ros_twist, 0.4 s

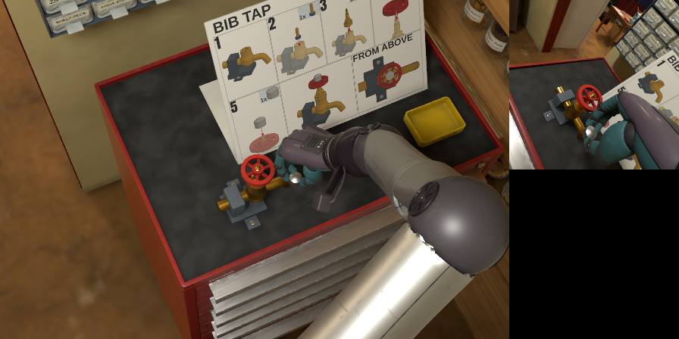R 514 -186 132, 0 0 -100, 72 69 0, 13, tips 14 32 124, 23 61 125, 6 59 125, -10 43 56, -22 41 51. Base. Camera 1 29 1300, 42 -11 -90, -19 -98 4

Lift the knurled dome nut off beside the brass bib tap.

twist: {linear: {x: -0.013, y: -0.030, z: -0.111}, angular: {x: 0.01, y: 0.00, z: -1.86}}
gripper: {position: 0.000}
thumb: {thumb_x: 0.000, thumb_y: 0.000, thumb_z: 0.000}
index: {index_x: 0.000, index_y: 0.000, index_z: 0.000}
middle: {middle_x: 0.000, middle_y: 0.000, middle_z: 0.000}
ring: {ring_x: 0.000, ring_y: 0.000, ring_z: 0.000}
little: {little_x: 0.000, little_y: 0.000, little_z: 0.000}
cmd_vel: {linear: {x: 0.000, y: 0.000}, angular: {z: 0.000}}
